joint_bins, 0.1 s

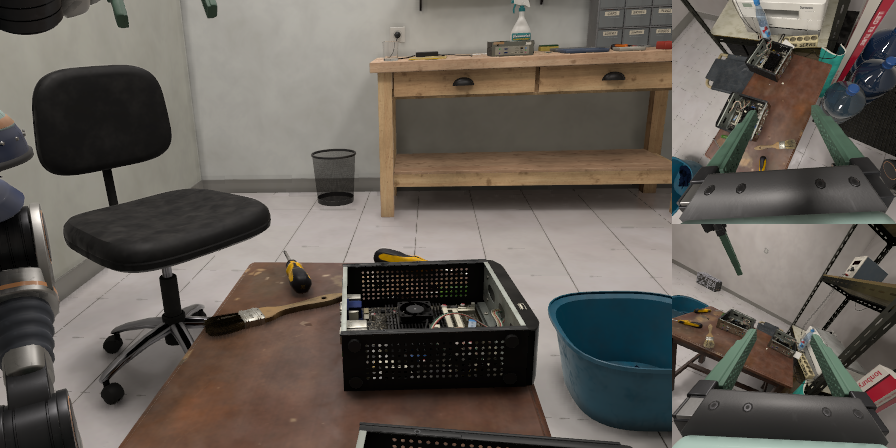R joints 17 9 -17 137 -124 66 -38, 393 21 381, 44 89 -7, 84 -39 38, 80. L joints 59 119 -35 139 -85 60 32, 354 389 394, 68 6 -73, 0 -100 -7, 80. Torso joints 182. Camera 1021 307 358, -89 35 -31, 38 92 -5

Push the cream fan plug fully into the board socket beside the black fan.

128 128 128 128 128 128 128 255 128 128 129 128 128 128 128 255 120
